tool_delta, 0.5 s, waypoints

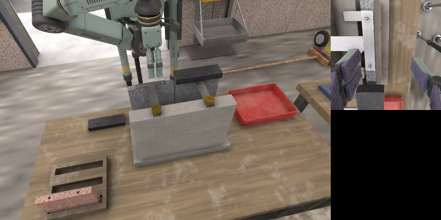R -55 398 547, -1 100 0, -19 0 98, 72. Base. Camera 711, -3 75 66, 100 4 0

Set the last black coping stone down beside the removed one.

R354470503500499500500 B500500500
